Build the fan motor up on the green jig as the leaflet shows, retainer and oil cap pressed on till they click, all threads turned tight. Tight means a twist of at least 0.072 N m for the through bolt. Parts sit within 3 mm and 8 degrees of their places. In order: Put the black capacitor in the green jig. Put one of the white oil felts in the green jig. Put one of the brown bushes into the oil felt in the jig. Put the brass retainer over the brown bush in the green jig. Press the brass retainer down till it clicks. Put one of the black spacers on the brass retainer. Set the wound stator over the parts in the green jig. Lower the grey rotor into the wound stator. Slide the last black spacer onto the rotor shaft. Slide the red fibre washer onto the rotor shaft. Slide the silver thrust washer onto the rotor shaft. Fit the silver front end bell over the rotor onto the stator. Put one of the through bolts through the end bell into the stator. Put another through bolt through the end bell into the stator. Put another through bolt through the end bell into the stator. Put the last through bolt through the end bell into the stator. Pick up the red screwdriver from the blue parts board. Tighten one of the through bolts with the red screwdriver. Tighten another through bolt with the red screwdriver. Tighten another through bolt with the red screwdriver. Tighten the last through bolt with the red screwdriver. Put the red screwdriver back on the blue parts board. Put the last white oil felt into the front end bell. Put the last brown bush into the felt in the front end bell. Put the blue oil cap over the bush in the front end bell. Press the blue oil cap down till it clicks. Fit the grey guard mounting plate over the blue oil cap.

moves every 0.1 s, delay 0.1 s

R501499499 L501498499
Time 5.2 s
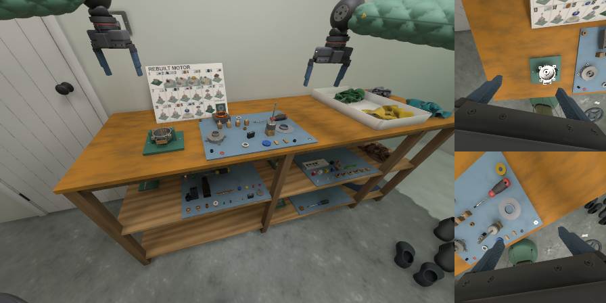C539 R595551415500600500600500493110e660513307 L404539406500600500600500493110e335503301

L501499499
hold
R500499498e497499506 Le503497507
Re498497506 Le503494507
Re498496506 Le502493507
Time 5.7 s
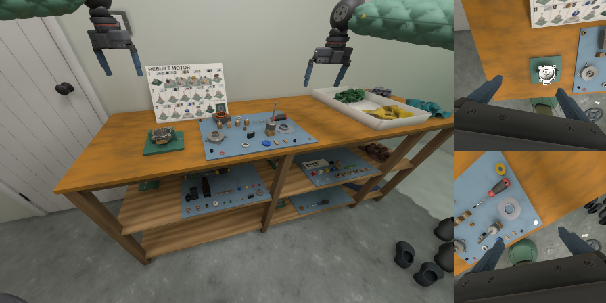C539 R595552415500600500600500493110e660513307 L404540406500600500600500493110e335503301

Re498496507 Le502493507
Re498494507 Le502491507
R501500499e498492507 Le502489507
Re499492507 Le501489507
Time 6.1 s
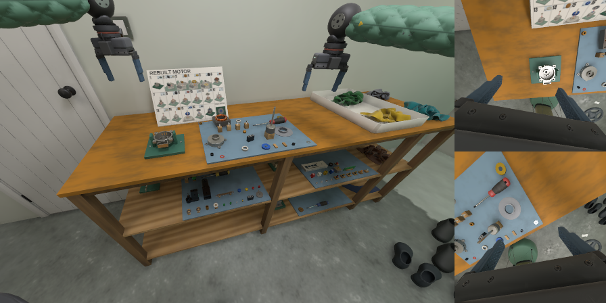C539 R595556415500600500600500493110e661516307 L404545406500600500600500493110e334505301

Re499491507 Le501487507
Re499490507 L500499498e501486507
Re498489507 Le501486508
Re498488507 Le501486508
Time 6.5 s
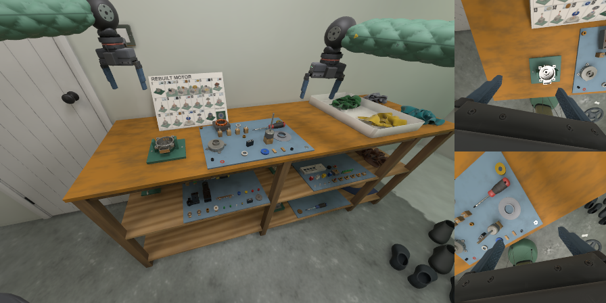C539 R595564415500600500600500493110e662519307 L404553406500600500600500493110e333507301

Re498489507 Le502486509
Re498490508 Le502486509
Re498489508 Le502485509
Re498488508 Le502484509
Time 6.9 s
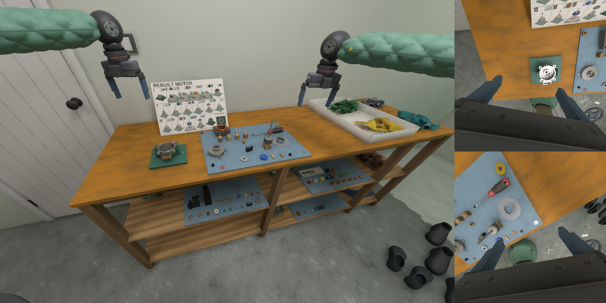C539 R595573415500600500600500493110e663522307 L404562406500600500600500493110e332511302

Re498488508 L501498499e503483509
Re497488508 Le503484509
Re497489508 Le503486509
Re497489508 Le503486509
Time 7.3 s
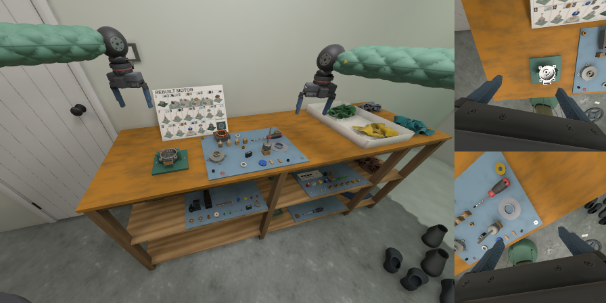C539 R595583415500600500600500493110e664525308 L404571406500600500600500493110e331514302

R500498499e497490508 Le503485509
Re497489508 Le503485509
Re497489508 Le504485510
Re496491508 Le504487510
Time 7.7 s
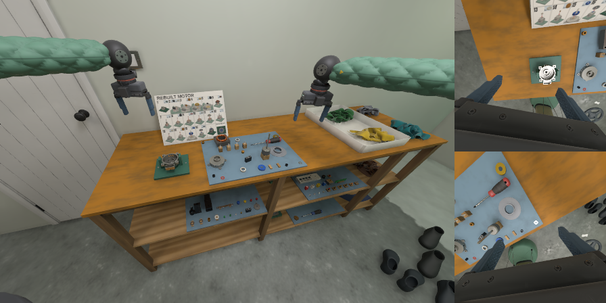C539 R595591415500600500600500493110e665529308 L404579406500600500600500493110e330516303

Re496493508 Le504489509
Re496496508 Le505492509
L501497499
R501498498e496499507 Le505495509
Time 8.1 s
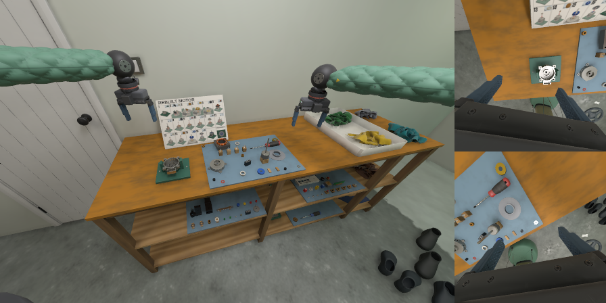C539 R595597414500600500600500493110e665531309 L404586406500600500600500493110e329518303

hold
R501497499
hold
hold
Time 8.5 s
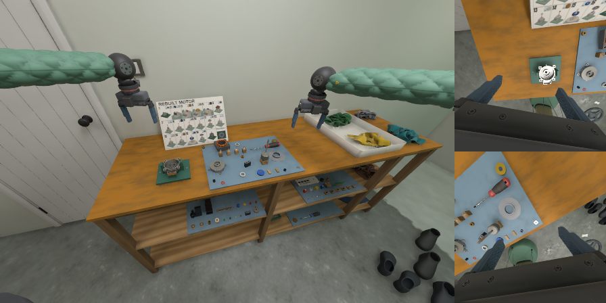C539 R595599414500600500600500493110e665532309 L404587406500600500600500493110e329519304

hold
R492499497500498500500 L493498496e499508503
R481500496500495500500 L483498493e492518497
R463502494500491500500 L469498490e485528490
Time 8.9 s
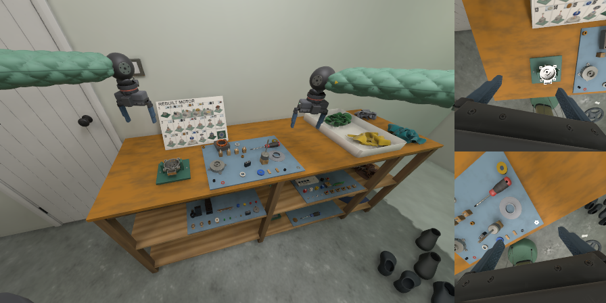C539 R592599414500600500600500495110e665531309 L402587405500600500600500493110e328520303

R449503492500487500460 L459498488e482530484
R439504490500485500460 L453499486e483525480
R437503491501484500460 L453499486e485518478
R438504491501484501461 L454498486e488514480
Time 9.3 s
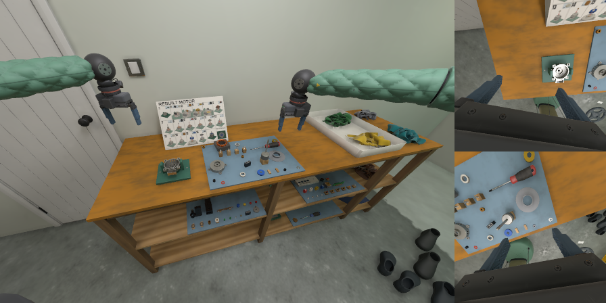C539 R572601411501600500599499513076e659530317 L386587401500600500600500493110e320532293

R439505490500484501500 L455497486e489513480
R439509489500484501500 L455497485e490513480
R440513490500484500500 L455498486
R445524492500485500500e462512533 L454498486
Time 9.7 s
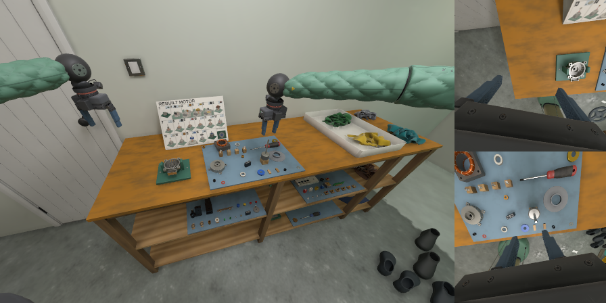C539 R546604408500600500593500535048e647530328 L367587396500600500600500493110e314539282

R454535493500488501500e465517530 L457498487
R469548494500492501500e474525524 L466497489
R486551497e482529518 L479497492
R497553498500499500500e489531513 L491497495
